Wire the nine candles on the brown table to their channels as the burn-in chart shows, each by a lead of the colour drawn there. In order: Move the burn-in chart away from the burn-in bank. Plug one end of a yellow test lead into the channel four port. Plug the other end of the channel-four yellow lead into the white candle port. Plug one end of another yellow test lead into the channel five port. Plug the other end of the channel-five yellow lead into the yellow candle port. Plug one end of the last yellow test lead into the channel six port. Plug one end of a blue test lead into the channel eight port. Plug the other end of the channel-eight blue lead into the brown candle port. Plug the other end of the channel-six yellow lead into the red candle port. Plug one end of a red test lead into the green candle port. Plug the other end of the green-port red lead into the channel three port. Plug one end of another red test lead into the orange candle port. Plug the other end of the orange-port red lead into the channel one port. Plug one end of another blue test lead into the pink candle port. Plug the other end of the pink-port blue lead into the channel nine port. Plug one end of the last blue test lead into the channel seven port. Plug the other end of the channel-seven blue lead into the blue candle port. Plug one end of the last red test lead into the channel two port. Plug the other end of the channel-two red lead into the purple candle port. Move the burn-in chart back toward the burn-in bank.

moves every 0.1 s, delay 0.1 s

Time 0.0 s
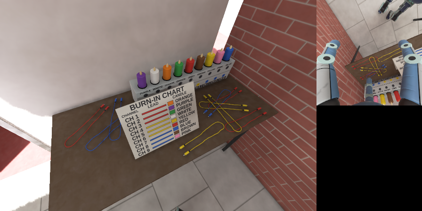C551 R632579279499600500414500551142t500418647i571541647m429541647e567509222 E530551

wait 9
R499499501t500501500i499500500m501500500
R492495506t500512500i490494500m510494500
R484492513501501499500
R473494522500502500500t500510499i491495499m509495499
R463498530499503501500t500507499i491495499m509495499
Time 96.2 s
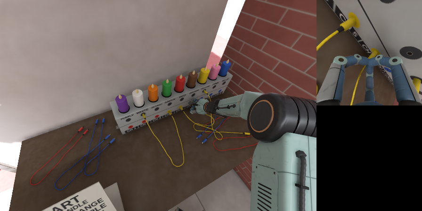C551 R563666379476572565568465564000t500491634i505502631m493506635e569555282 E530551

Rt500517486i481490482m522486477
Rt500518485i480489480m523485475
Rt500516486i482490482m521486477
R501500500t500506493i493496492m510493488
R502500498t500494498i507505499m496501496
R503499495t500490500i512508501m490504498
R504496491t500489502i512508503
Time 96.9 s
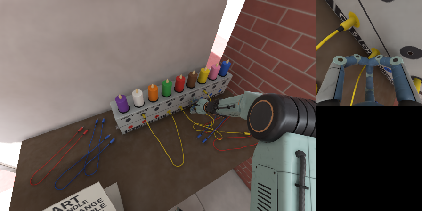C551 R563666379476572565568465565001t500490632i506502630m493506632e569555282 E530551

R505492487t500494500
R506488484
R507484482499501500500t500500499i501500500
R509483479499500496500
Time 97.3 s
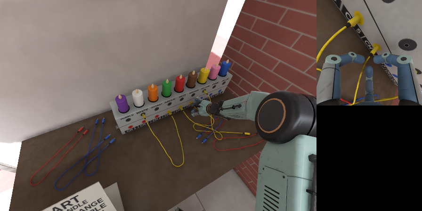C551 R566662374476572565568465564023t500480632i517510633m483510632e570550279 E530551

R511483475499498488500
R510486476497495482500
R507490480496492477500
R504495486494492474500
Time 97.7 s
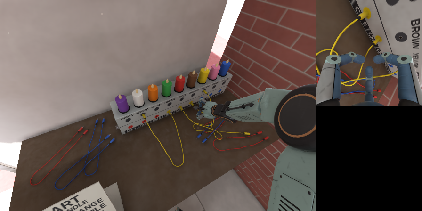C551 R570655364485576563560456567024t500480632i517510633m483510633e569540271 E530551

R502498490491494474500
R502499492490494474500
R502499491490492474500
R503499490488490476500
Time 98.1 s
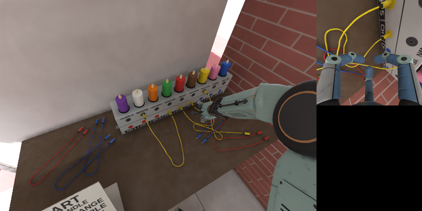C551 R573654359509584554533447578024t500480632i517510633m483510633e563535269 E530551

R503499490486488478500
R503500490484487480500
R503501491482487483500
R504501491480487486500
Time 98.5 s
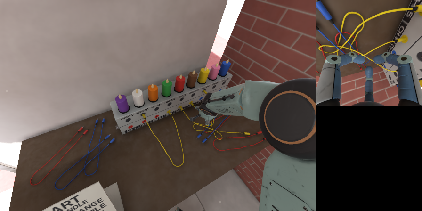C551 R575654354529587540501458591024t500480632i517510633m483510633e557535269 E530551

R504501490478486489500
R504501491477486493500
R505502492476486497500
R506502492476485500500
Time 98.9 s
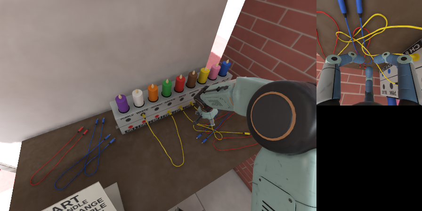C551 R577654349537591519477489597024t500480632i517510633m483510633e556539273 E530551

R505502492477485504500
R505503492478485508500
R506503492479486512500
R506503492481485515500
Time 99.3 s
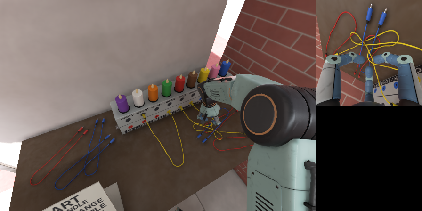C551 R579655345531595494455520587024t500480632i517510633m483510633e558545277 E530551

R506504492483485518500
R505504493486486519500
R505504493489485521500
R505504493492485522500
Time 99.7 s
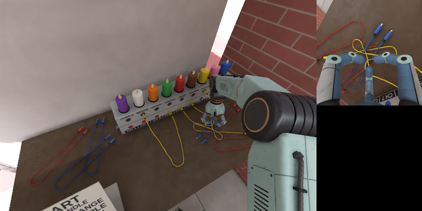C551 R580656341509596474432525569024t500480632i517510633m483510633e565554282 E530551

R505505493493486524500
R505505493495487524500
R505506493498487525500
R503506493500488524500
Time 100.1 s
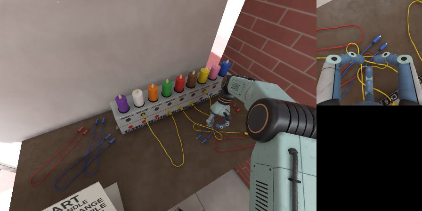C551 R581658337483592464414504551024t500480632i517510633m483510633e573563284 E530551

R503507493501490521500
R501507493501492517500
R499508493500494512500
R499507495499497507500
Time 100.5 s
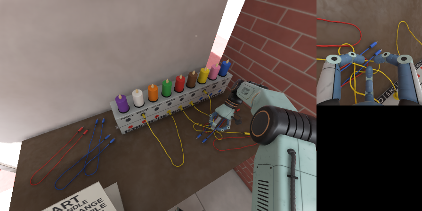C551 R582660334461583460410475537024t500480632i517510633m483510633e581571285 E530551

R500504498
hold
hold
R495508495500501500500
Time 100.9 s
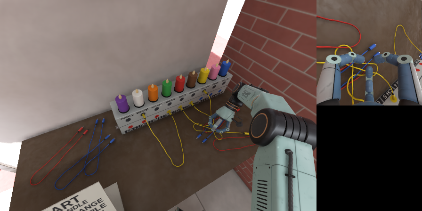C551 R581662333457580458411470534024t500480632i517510633m483510633e582574286 E530551

R489516490500503500500
R486521488500504500500
R485523487500504500500
R487521488500504500500
